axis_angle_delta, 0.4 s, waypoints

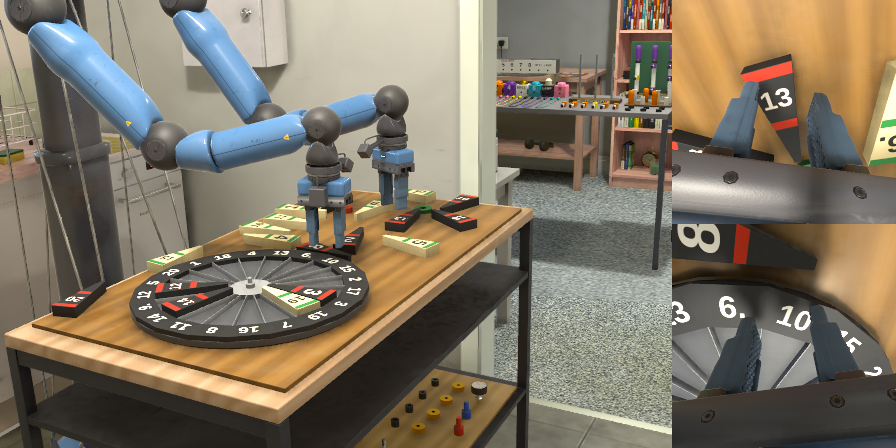R 609 -40 72, 0 -1 -100, 98 21 0, 43. L 605 255 72, 0 0 -100, -90 44 0, 42. Base. Camera 1435 -1346 569, -50 82 -29, 86 51 -5

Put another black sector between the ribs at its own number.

right position: -2.5 12.7 -0.3; rotation: 0.99 -0.03 0.13 0.3
left position: 5.5 15.4 -0.2; rotation: 0.04 -0.01 1.00 11.7
base: 0.0 0.0 0.0
